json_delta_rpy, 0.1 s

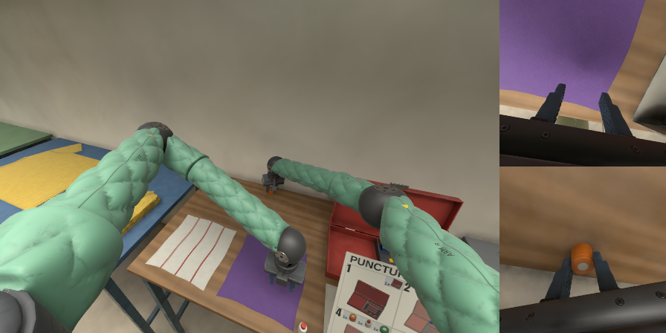R 961 215 31, 23 13 -97, -50 87 0, 31. L 463 45 92, 0 0 -100, -1 -100 0, 52. Base. Camera 141 33 756, 77 29 -56, 35 -94 0

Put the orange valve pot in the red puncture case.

{"right": {"position": {"x": -1.8, "y": -1.4, "z": 5.1}, "grip": 0.00}}
